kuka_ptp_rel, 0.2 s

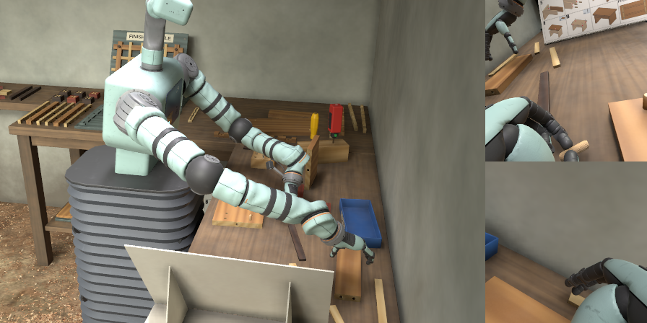R joints 68 58 -77 58 120 -30 17, 662 -313 65, 2 42 -91, 100 -4 0, 81, tips 13 -7 104, 18 87 105, 3 87 105. L joints 47 18 -42 75 96 -75 7, 449 -47 12, -42 -22 -88, -46 89 0, 0, tips 15 -29 90, 16 -45 92, 5 -37 56. Torso joints 239. Base. Camera 549 -1581 893, -13 90 -41, 99 15 2

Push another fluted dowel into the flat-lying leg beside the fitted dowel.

L: PTP_REL {A1 1.25, A2 1.31, A3 -0.04, A4 2.97, A5 0.93, A6 -1.43, A7 3.62}
